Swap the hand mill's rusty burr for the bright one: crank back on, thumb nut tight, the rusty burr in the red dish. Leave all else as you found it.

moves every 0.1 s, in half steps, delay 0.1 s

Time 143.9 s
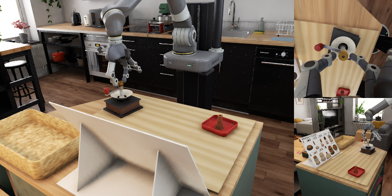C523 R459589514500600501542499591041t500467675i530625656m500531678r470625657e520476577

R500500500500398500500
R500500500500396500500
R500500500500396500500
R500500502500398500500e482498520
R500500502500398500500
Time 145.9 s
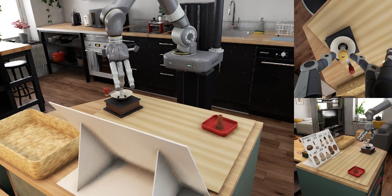C523 R459589514500600500539499408042t500466675i530625657m500532678r470625657e503477591

R500500502500396500500
R500500500500398500500
R500500500500398500500
R500500500500398500500
R500500500502396500500e472512514
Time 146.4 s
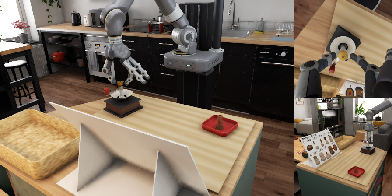C523 R459589514501600500598499482042t500466675i530625657m500532678r470625657e498478594

R500500500502400500500
R500500500500414500500
R500500498500434500500
R500500500500464500500
R500500500500490500500
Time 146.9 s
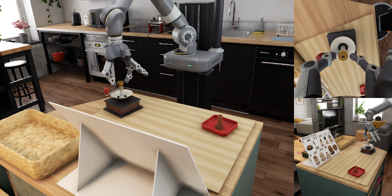C523 R459589514500600501582499558042t500466675i530625657m500532678r470625657e492481597

hold
R502500500500500500500
hold
Rt500503500m500496500
R500500500500502500500t500511500m500488500
